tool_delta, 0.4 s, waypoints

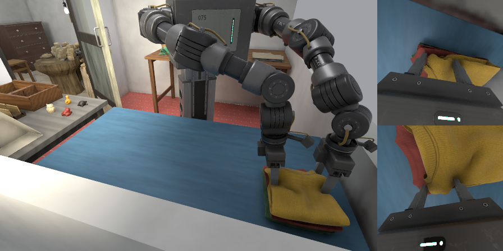R 263 464 437, 16 98 -7, -24 -3 -97, 64. L 399 465 402, -2 100 -4, -25 -5 -97, 64. Base. Camera 527, -1 54 84, 100 1 0

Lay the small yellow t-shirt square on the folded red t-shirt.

R500503501501499500507 L500503502499500500507 B500500500
